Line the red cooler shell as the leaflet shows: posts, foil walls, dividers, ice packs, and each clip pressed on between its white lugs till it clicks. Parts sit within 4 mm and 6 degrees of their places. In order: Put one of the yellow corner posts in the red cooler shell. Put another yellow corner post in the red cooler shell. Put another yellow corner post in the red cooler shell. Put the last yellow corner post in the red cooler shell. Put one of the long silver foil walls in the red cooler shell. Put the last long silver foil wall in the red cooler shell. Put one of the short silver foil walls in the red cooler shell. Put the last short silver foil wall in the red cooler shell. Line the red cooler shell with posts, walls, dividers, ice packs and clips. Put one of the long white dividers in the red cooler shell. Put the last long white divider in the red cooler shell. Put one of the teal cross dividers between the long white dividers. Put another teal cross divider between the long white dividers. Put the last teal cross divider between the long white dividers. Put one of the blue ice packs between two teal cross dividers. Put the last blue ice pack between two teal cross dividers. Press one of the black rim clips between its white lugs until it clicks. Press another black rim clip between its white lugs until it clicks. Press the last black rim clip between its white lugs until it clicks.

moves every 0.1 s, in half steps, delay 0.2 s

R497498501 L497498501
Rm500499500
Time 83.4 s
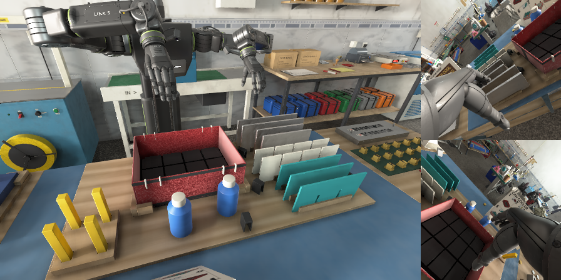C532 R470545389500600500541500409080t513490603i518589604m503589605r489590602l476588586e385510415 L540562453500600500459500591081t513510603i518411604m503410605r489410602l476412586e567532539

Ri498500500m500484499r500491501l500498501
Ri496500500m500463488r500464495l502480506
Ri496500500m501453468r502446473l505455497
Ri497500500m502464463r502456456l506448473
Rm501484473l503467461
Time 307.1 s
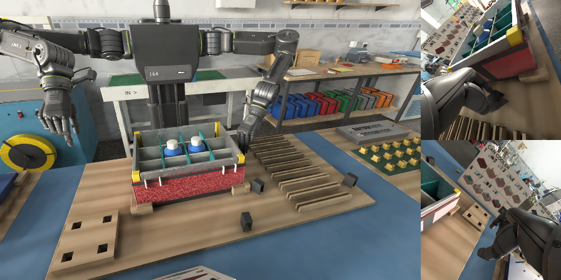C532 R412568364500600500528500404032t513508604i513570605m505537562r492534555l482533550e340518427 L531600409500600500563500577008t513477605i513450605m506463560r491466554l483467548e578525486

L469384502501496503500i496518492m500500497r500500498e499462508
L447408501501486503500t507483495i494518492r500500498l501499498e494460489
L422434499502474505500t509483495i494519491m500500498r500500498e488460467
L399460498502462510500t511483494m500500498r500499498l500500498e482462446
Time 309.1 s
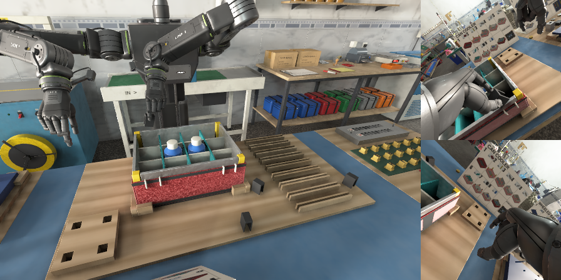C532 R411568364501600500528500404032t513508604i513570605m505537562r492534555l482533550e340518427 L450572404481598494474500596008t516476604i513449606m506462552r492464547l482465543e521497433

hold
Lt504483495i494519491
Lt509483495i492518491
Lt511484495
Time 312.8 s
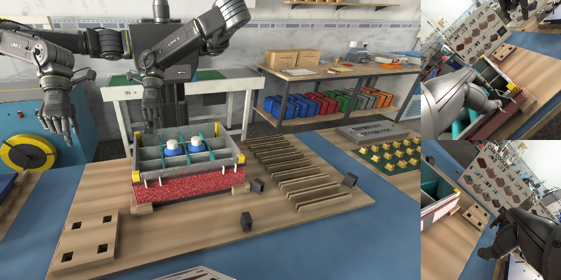C532 R411568364500600500528500404032t513508604i513570605m505537562r492534555l482533550e340517427 L449579404491600499484500599008t516476604i513449605m506462552r492464547l483467545e516499431

L509504504
L506502502502500494500
L499504502505500483500e479510493
L491504501507500475500e466522488
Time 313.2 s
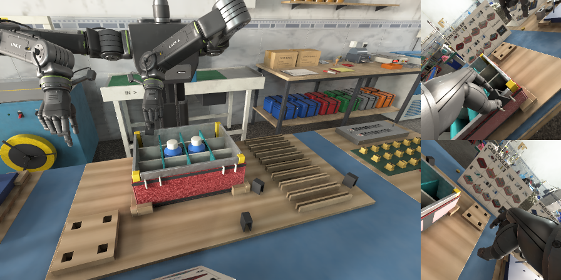C532 R411568364500600500528500404032t513508604i513570605m505537562r492534555l482533550e340517427 L450580405491600499484500599008t516476604i513449605m506462552r492464547l483467545e516500431

L487506499508500471500e459532485
L487508499507500473500e461534485
L491510501504502480500e470528489
L495512502
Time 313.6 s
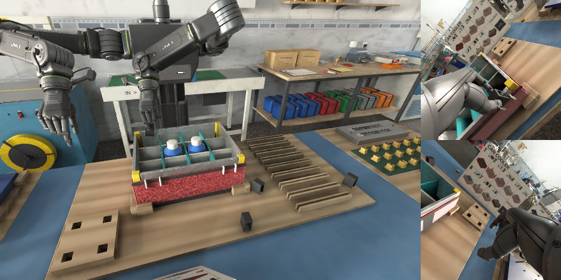C532 R411568364500600500528500404032t513508604i513570605m505537562r492534555l482533550e340518427 L449581404505600503484498599008t516476604i513449605m506462552r492464547l483467545e512502429

L499512502
L502512501
L501514503
L501514503
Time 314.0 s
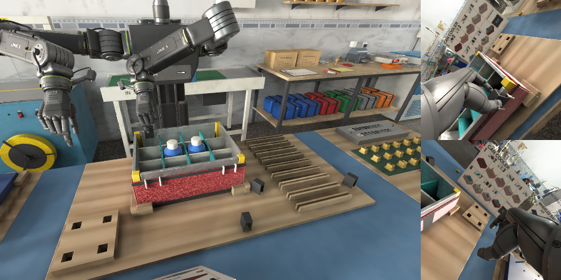C532 R411568364500600500528500404032t513508604i513570605m505537562r492534555l482533550e340518427 L448583404512599504484498599008t516476604i513449605m506462552r492464547l483467545e508506428

L501514503
L501498503
hold
hold
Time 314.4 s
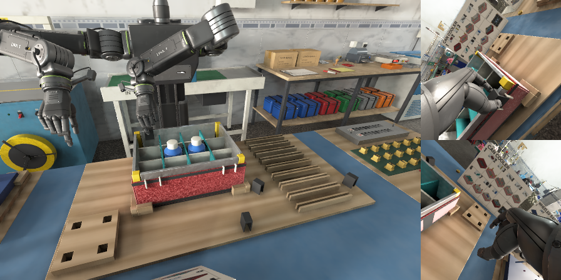C532 R411568364500600500528499404032t513508604i513570605m505537562r492534555l482533550e340518427 L448585404511599504484498599008t515476604i513449605m506462552r492464547l483467545e508507428

hold
hold
hold
L501496503
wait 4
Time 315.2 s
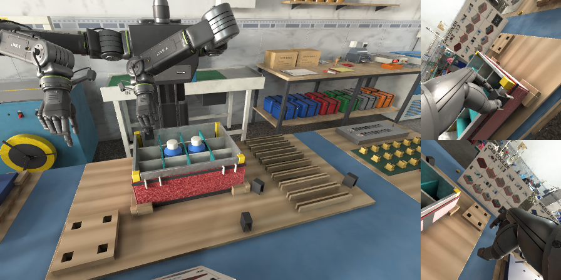C532 R411568364500600500528500404032t513508604i513570605m505537562r492534555l482533550e340518427 L448585404511599504484498599008t515476604i513449605m506462552r492464547l483467545e508507428

L501498503
L501500503
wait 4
L500498504
hold
hold
Lt500491498i502510497l500501500
L500500504t500501500i500501500l500500501
Li500499500l500499500
Lt500502500i500499500l500499500
Lt500502500i500499499
Lt500503500i500498499
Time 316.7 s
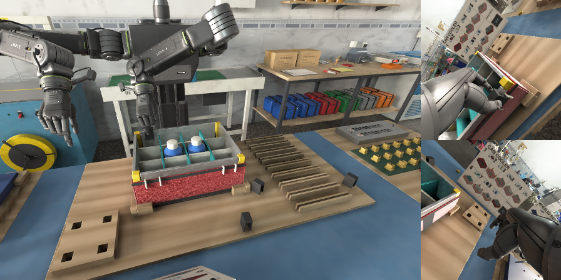C532 R411568364500600500528500404032t513508604i513570605m505537562r492534555l482533550e340518427 L448585404511599504484498599010t515477604i513447606m506462552r492464547l482467545e508507428

Lt499508500i500490499m500501504r500502502l500500501
Li500489500m500502506r500503503l500500502
Lt498504500i500493500m500501507r500501505l500500503
Lm499500505r500500503
Lm499500504r500500502
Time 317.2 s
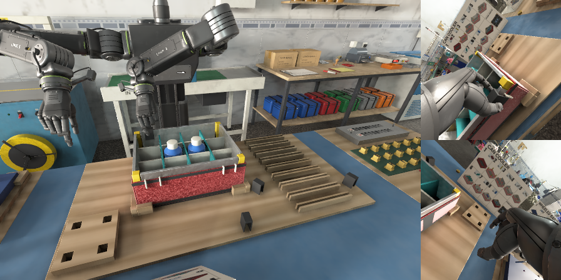C532 R411568364500600500528500404032t513508604i513570605m505537562r492534555l482533550e340518427 L448585404511599504484498599021t514484604i513438605m506463556r492466549l482467546e508507428

Lr500500502l500500501
Ll500500501
Lr500500502
L502488501r500500502l501500501
L503472497
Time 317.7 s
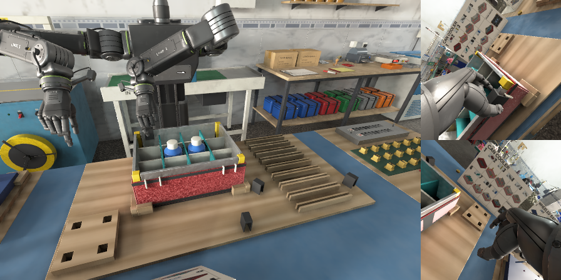C532 R411568364500600500528500404032t513508604i513570605m505537562r492534555l482533550e340518427 L448585404511599504484498599022t513485604i513436605m505464562r492466553l482467549e508507428

L508454491
L516442483500502500500m500500501r500500501e520466513
L527444472498510495500e534470512
L538456462495522491500e536462518
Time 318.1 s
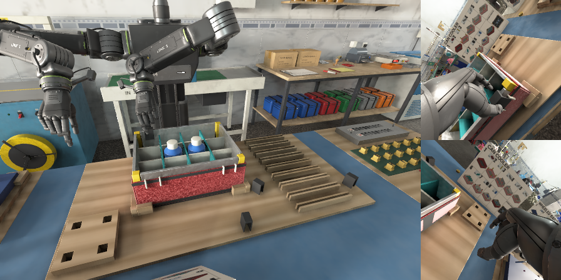C532 R411568364500600500528500404032t513508604i513570605m505537562r492534555l482533550e340518427 L448581403511599504484498599022t513485604i513436605m505464562r492466555l482467550e509505428

L553474453493532486500e535454524
L563488444492540483500e542458524
L572494439492544483500e557482520
L575498436492546483500e567500516
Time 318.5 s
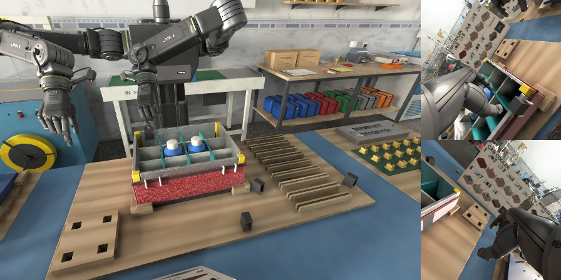C532 R411568364500600500528500404032t513508604i513570605m505537562r492534555l482533550e340518427 L454574397516599501494500600022t513485604i513436605m505464563r492466555l482467550e514499431

L578500435490546483500e575518513
L578502435490546483500e582538511
L578502435490546483500e581544513
L578502435491544481500
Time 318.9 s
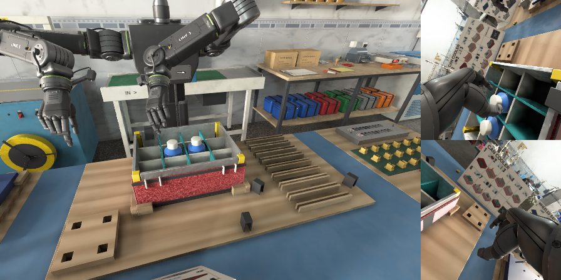C532 R411568364501600500528500404032t513508604i513570605m505537562r492534555l482533550e340518427 L464573388524597493516503599022t513485604i513436605m505464563r492466555l482467550e524497434

L580502436489544480500
L579502438488544482500
L577502437490546483500
L578502435490546483500
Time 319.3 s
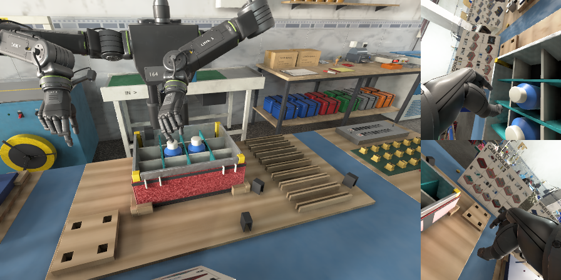C532 R411568364500600500528500404032t513508604i513570605m505537562r492534555l482533550e340518427 L478574375531593480544504590022t513485604i513436605m505464563r492466555l482467550e536502437

L578500435490546483500
L580500436490546483500
L580500436490546483500e522514509
L580500436490546483500e522526505
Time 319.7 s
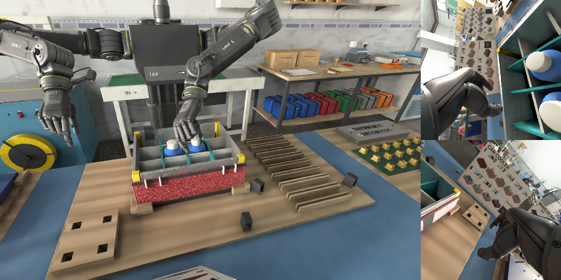C532 R411568364500600500528500404032t513508604i513570605m505537562r492534555l482533550e340518427 L491574364534588467566503575022t513485604i513436605m505464563r492466555l482467550e543504441

L580500434488544482500e525546502
L581500432488544482500e525566498
L578500433488546482500e524588495
L580502436488546482500e517600492
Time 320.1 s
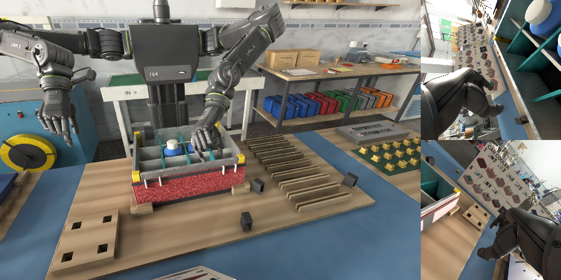C532 R411568364501600500528499404032t513508604i513570605m505537562r492534555l482533550e340518427 L502575355532584457582498558022t513485604i513436605m505464563r492466555l482467550e547507442

L573508442488546482500e503602488
L564518451490544483500e486588483
L552536464491536485500
L540556473493524491500
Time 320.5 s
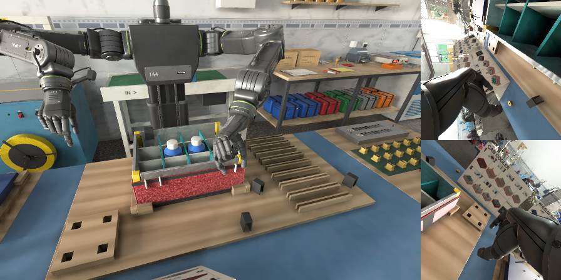C532 R411568364500600500528500404032t513508604i513570605m505537562r492534555l482533550e340518427 L516575342527578443594491533022t513485604i513436605m505464563r492466555l482467550e550521441

L526564481
L515560491
L505544498
L504524502
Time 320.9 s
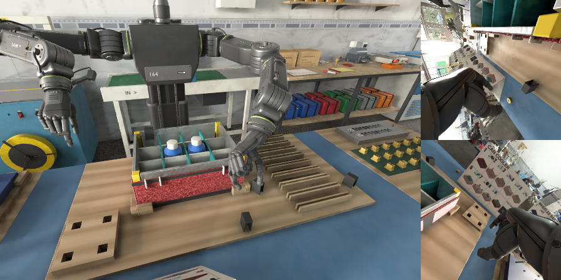C532 R411568364500600500528500404032t513508604i513570605m505537562r492534555l482533550e340518427 L523582336522574437597486518022t513485604i513436605m505464563r492466555l482467550e546533438

L501508503
hold
hold
hold
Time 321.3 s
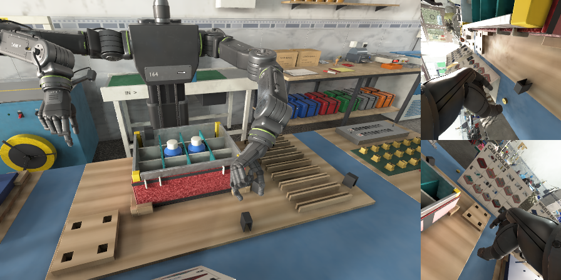C532 R411568364500600500528500404032t513508604i513570605m505537562r492534555l482533550e340518427 L524588335522574436597486518022t513485604i513436605m505464563r492466555l482467550e544537437

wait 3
L500498504
hold
hold
L498512504
L499530502
L499554502
L499570502499502502500
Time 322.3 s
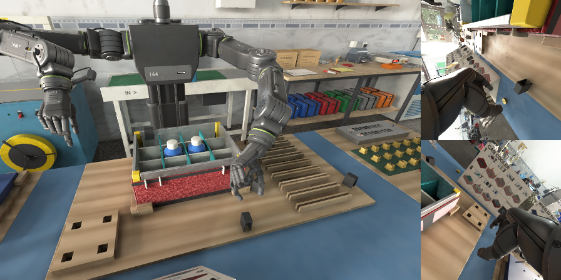C532 R411568364500600500528500404032t513508604i513570605m505537562r492534555l482533550e340518427 L524588335522574436597486518022t513485604i513436605m505464563r492466555l482467550e544537437

L499574502
L498572504
L500558504
L500546504
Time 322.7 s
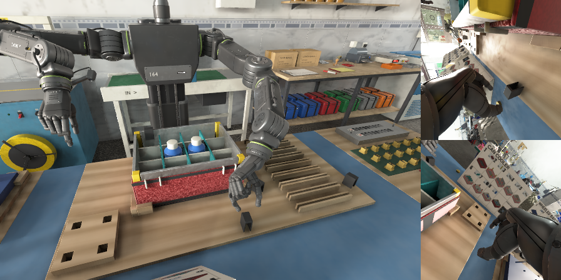C532 R411568364500600500528500404032t513508604i513570605m505537562r492534555l482533550e340518427 L524598335521574436598487517022t513485604i513436605m505464563r492466555l482467550e541544436

L500526504
L500514504
hold
hold
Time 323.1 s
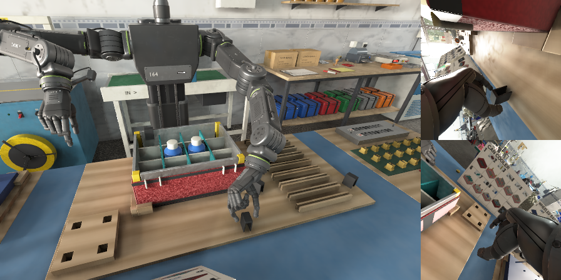C532 R411568364500600500528500404032t513508604i513570605m505537562r492534555l482533550e340518427 L524607335521574436598487517022t513485604i513436605m505464563r492466555l482467550e536550436

hold
Lt500497500i500502500
Lt500495500i500504500
Li500504500
Lt500496500i500504500
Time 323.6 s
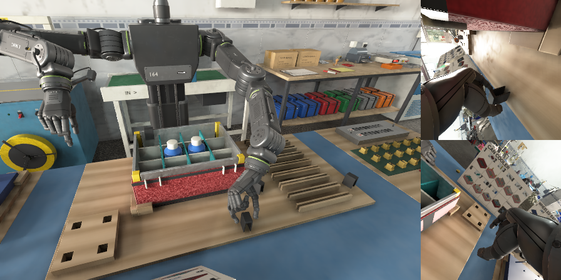C532 R411568364500600500528500404032t513508604i513570605m505537562r492534555l482533550e340518427 L524608334521574436598487517022t513484604i513436605m505464563r492466555l482467550e536550436

Lt500496500i500504500
Li500504500
Lt500496500i500504500
Lt500496500i500504500
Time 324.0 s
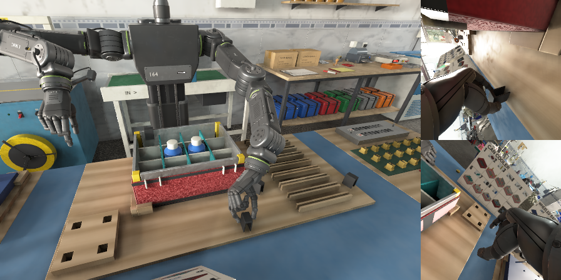C532 R411568364500600500528500404032t513508604i513570605m505537562r492534555l482533550e340518427 L524608334521574436598487517013t513478604i513441605m505464563r492466555l482467550e536550436

Li500504500
Lt500496500i500504500
Lt500495498i500505498m500500499
Lt501488496i502511496m500500497r500500498l500500498
L500494504t501483494i502517494
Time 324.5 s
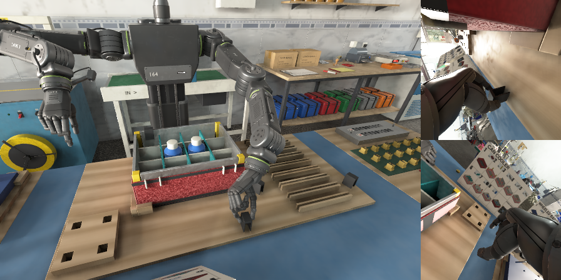C532 R411568364500600500528500404032t513508604i513570605m505537562r492534555l482533550e340518427 L524608334521574436598487517009t513475605i513445606m505464563r492466555l482467550e536550436

L500480504m500500497r500500497
L500458504i502516495m500500497l500500498e520470500
L500428504r500500498
L500400504t502483494m500500497r500500498l501500498
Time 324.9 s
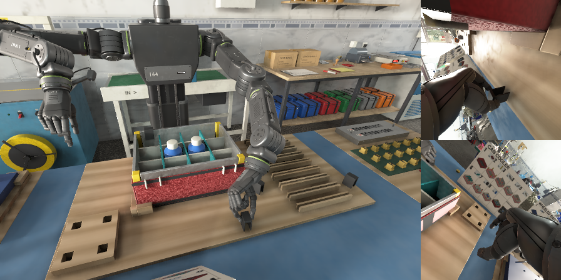C532 R411568364500600500528500404032t513508604i513570605m505537562r492534555l482533550e340518427 L524607334521574436598487517006t513474604i513446605m505464560r492466553l482467548e536550436

L499378506
L498368510500500500500m500500497r500500498l500500498
L495376522500498500500e542418520
L491394535500492500500m500500498r500500498l500500498
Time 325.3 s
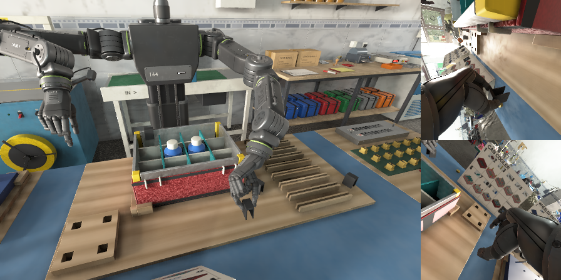C532 R411568364500600500528500404032t513508604i513570605m505537562r492534555l482533550e340518427 L524593334521574436598486517006t513474604i513446605m505464556r492466551l483467546e543540437

L487422546501480503500
L483446556502466505500
L480468563503458508500i503516494m500499499r499499499l500499499
L477482573503454508500
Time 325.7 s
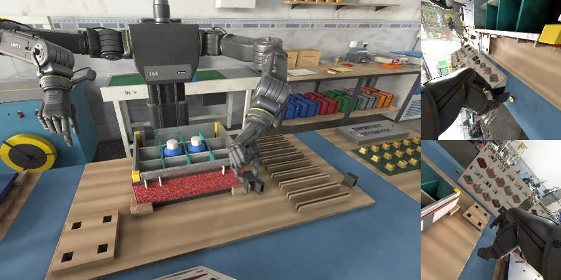C532 R411568364500600500528500404032t513508604i513570605m505537562r492534555l482533550e340517427 L522575339524573437597486521006t513474604i513446605m505464554r492466549l482467544e550527441

L474494582505452509500e509416530
L473498589504450511500
L472500590504450511500t501484495r500499499l500499500
L474500587502448510500
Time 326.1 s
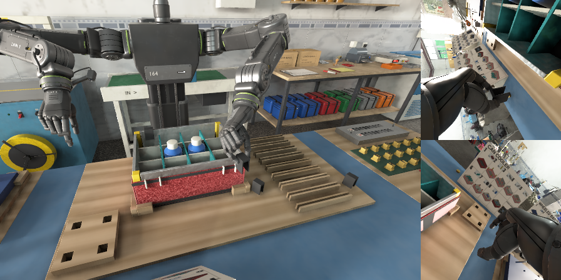C532 R411568364500600500528500404032t513508604i513570605m505537562r492534555l482533550e340517427 L519571349537575445589488544007t513474604i513446605m505463553r491466548l482466543e554511446

L475498585501448507500
L473498584501448507500
L473496584501448507500
L473498584501448507500e492492494
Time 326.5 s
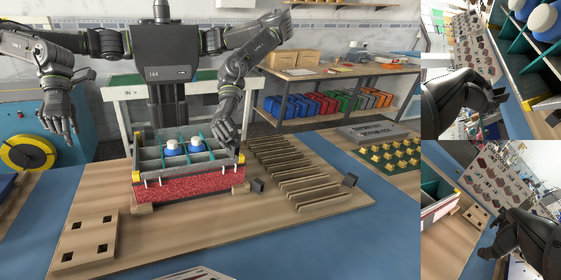C532 R411568364500600500528500404032t513508604i513570605m505537562r492534555l482533550e340518427 L515572364547578458574492567007t512474604i513446605m505463553r491465547l482465543e557508450

L475498585503448508500e483486488
L475498585504448506500e476474485
L476500586504448506500e463462480
L476500587504448506500e450448479
